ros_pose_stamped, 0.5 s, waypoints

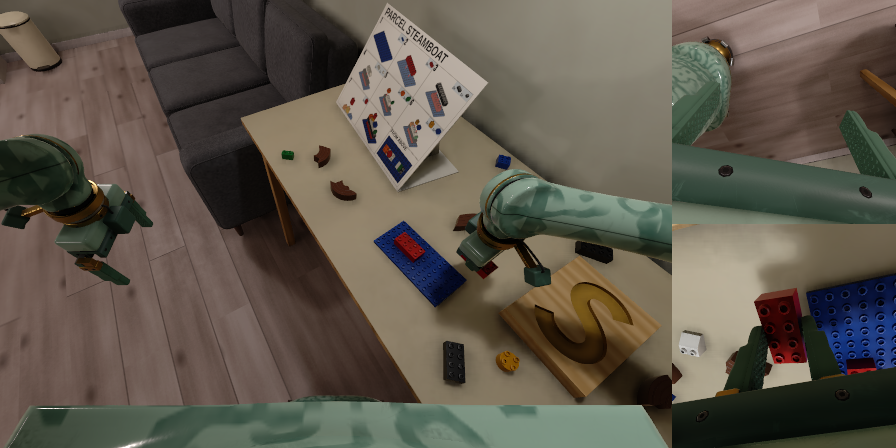R 397 -281 74, 11 -19 -97, -54 81 -22, 32. L 396 374 112, 1 1 -100, 100 1 1, 110. Base. Head 0 56. Camera 138 0 580, 56 0 -83, 0 -100 0
right_pose: {position: {x: 0.3969, y: -0.2814, z: 0.0744}, orientation: {x: -0.286, y: 0.952, z: -0.109, w: 0.027}}
right_gripper: {position: 0.0319}
left_pose: {position: {x: 0.3964, y: 0.3737, z: 0.1124}, orientation: {x: -0.703, y: -0.711, z: -0.005, w: 0.000}}
left_gripper: {position: 0.1100}
base: {forward: 0.0000, left: 0.0000, turn_left: 0.000}
head: {pan: -0.001, tilt: 0.979}

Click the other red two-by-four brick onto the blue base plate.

right_pose: {position: {x: 0.4030, y: -0.1994, z: 0.0604}, orientation: {x: -0.312, y: 0.944, z: -0.105, w: 0.029}}
right_gripper: {position: 0.0220}
left_pose: {position: {x: 0.3971, y: 0.3735, z: 0.1118}, orientation: {x: -0.703, y: -0.711, z: -0.005, w: 0.000}}
